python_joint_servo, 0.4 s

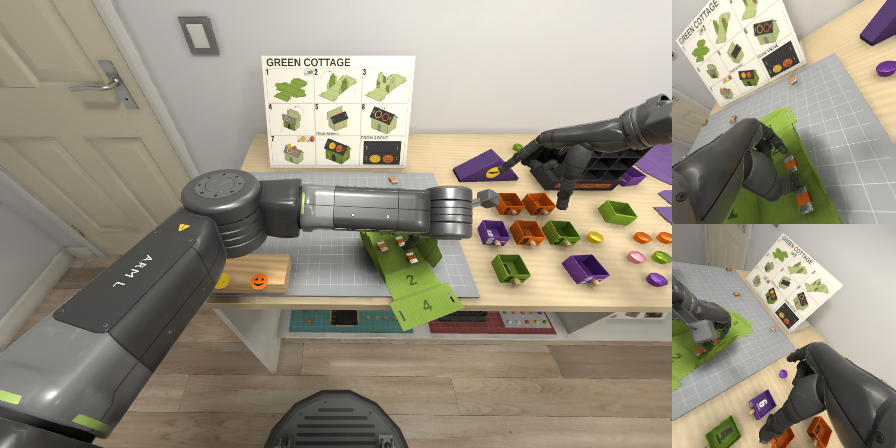R joints 86 76 -64 98 103 -72 -6, 473 -366 181, -7 13 -99, 87 49 0, 72, tips 15 -12 123, 15 106 124, 6 44 75, -10 40 66, -21 39 60. L joints 86 -10 -92 82 46 -98 111, 465 -151 32, 2 -6 -100, -94 -33 0, 22, tips 15 -21 124, 15 -71 125, 7 -45 63, -10 -42 56, -22 -42 51. Torso joints 256. Base. Head 0 45. Camera 109 -4 492, 65 0 -76, 0 -100 0
right.servo_j([1.506, 1.329, -1.123, 1.705, 1.793, -1.261, -0.099])
right.gripper.move(0.072)
right.move_thumb(0.015, -0.012, 0.123)
right.move_index(0.015, 0.106, 0.124)
right.move_middle(0.006, 0.044, 0.075)
right.move_ring(-0.010, 0.040, 0.066)
right.move_little(-0.021, 0.039, 0.060)
left.servo_j([1.501, -0.176, -1.605, 1.427, 0.806, -1.718, 1.931])
left.gripper.move(0.022)
left.move_thumb(0.015, -0.021, 0.124)
left.move_index(0.015, -0.071, 0.125)
left.move_middle(0.007, -0.045, 0.063)
left.move_ring(-0.010, -0.042, 0.056)
left.move_little(-0.022, -0.042, 0.051)
torso.move(0.256)
base.move(0.000, 0.000, 0.000)
head.move(-0.001, 0.787)

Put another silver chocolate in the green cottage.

right.servo_j([1.507, 1.328, -1.123, 1.706, 1.792, -1.262, -0.098])
right.move_thumb(0.015, -0.013, 0.124)
right.move_little(-0.021, 0.040, 0.059)
left.servo_j([1.567, -0.003, -1.531, 1.516, 0.845, -1.658, 1.751])
left.gripper.move(0.019)
left.move_thumb(0.015, -0.022, 0.124)
left.move_index(0.015, -0.070, 0.125)
left.move_middle(0.007, -0.044, 0.073)
left.move_ring(-0.010, -0.041, 0.064)
left.move_little(-0.022, -0.040, 0.057)
head.move(0.001, 0.786)
